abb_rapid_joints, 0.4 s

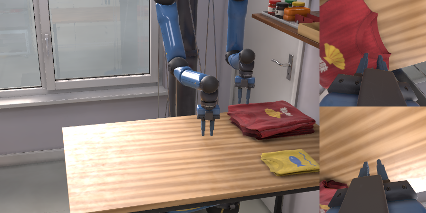R joints 2 25 76 0 -101 22, 585 -235 95, 0 1 -100, -41 -91 -1, 25. L joints -23 -5 119 2 -105 -17, 399 76 122, 15 -9 -98, -64 -77 -3, 28. Torso joints 765. Base. Camera 2071 -1129 944, -84 38 -39, 41 91 1
T_ROB_R: MoveAbsJ [2.3,24.9,75.7,0.5,-100.6,21.8], vmax, fine, tool0;
T_ROB_R: g_MoveTo 25.4;
T_ROB_L: MoveAbsJ [-22.6,-4.9,119.3,1.6,-104.5,-16.9], vmax, fine, tool0;
T_ROB_L: g_MoveTo 28.5;
Set_torso [765.1];
Set_base [0.0,0.0,0.0];

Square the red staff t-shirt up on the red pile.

T_ROB_R: MoveAbsJ [2.4,24.9,75.6,0.5,-100.6,21.8], vmax, fine, tool0;
T_ROB_L: MoveAbsJ [-22.4,-3.3,118.0,1.5,-105.4,-19.5], vmax, fine, tool0;
Set_base [0.1,0.2,0.0];
